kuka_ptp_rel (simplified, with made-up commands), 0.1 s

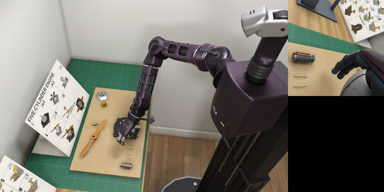R joints 57 61 -112 102 2 -21 74, 401 -219 106, 0 1 -100, 86 50 0, 50, tips 12 8 105, 20 71 105, 5 71 105, -8 34 55, -18 32 49. Torso joints 870. Base. Camera 549 476 1179, -20 -65 -73, -97 24 5

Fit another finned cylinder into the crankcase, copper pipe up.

PTP_REL {A1 3.37, A2 -4.05, A3 -4.89, A4 -3.49, A5 1.53, A6 5.56, A7 -3.43}
GRIP(50.6)
